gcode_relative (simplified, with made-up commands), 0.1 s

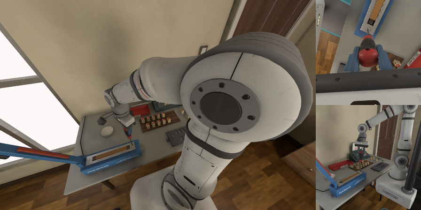R 358 168 256, 0 1 -100, 87 50 1, 31. Base. Camera 2 123 724, 70 -24 -67, -33 -94 0

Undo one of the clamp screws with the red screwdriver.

G91 G1 X0.0 Y0.0 Z0.0 A-0.1 B0.0 C12.4 S0.0
